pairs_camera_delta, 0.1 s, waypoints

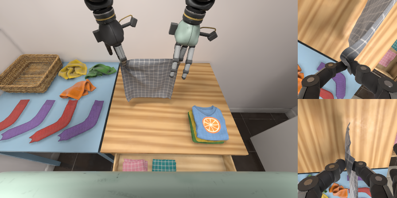R 107 -151 480, -14 57 81, -2 82 -58, 0, tips 0 -11 146, 23 78 145, 0 4 148, -23 78 145. L -106 -151 483, 14 58 80, 46 68 -57, 0, tips 0 10 144, 23 -87 140, 0 -7 145, -23 -88 140. Base. Head 0 54. Camera 1443, 0 -58 -82

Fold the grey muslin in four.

R: position x=+1 y=+0 z=+1 rotation rx=-0.1 ry=-0.3 rz=+0.3 thumb thumb_x=+0 thumb_y=+11 thumb_z=-5 index index_x=+0 index_y=+0 index_z=+0 middle middle_x=+0 middle_y=-18 middle_z=-9 ring ring_x=+0 ring_y=+0 ring_z=+0 | L: position x=+1 y=+0 z=+0 rotation rx=+0.2 ry=-0.2 rz=-0.1 thumb thumb_x=+0 thumb_y=-2 thumb_z=-1 index index_x=+0 index_y=+0 index_z=+0 middle middle_x=+0 middle_y=+2 middle_z=-1 ring ring_x=+0 ring_y=+0 ring_z=+0 | base forward=+0 left=+0 turn_left=+0.0 | head pan=+0.1 tilt=+0.0
